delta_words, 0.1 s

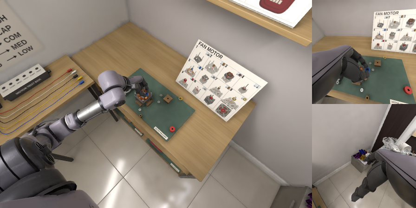R 430 587 -134, 11 94 32, 94 1 -35, 96, tips 15 -12 123, 26 105 124, 5 106 125, -16 106 122, -40 102 103. L -55 626 380, 41 89 -20, -24 -10 -96, 2, tips 15 -35 125, 22 -60 125, 5 -44 67, -12 -41 59, -27 -39 54. Base. Head 43 63. Camera 833, 0 89 45, 100 0 0

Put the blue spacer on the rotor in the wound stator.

R right 0 tipaway 0 L left 26 away 46 ccw 4 close 2t501494499i500505498m500500501r500500501l500500500
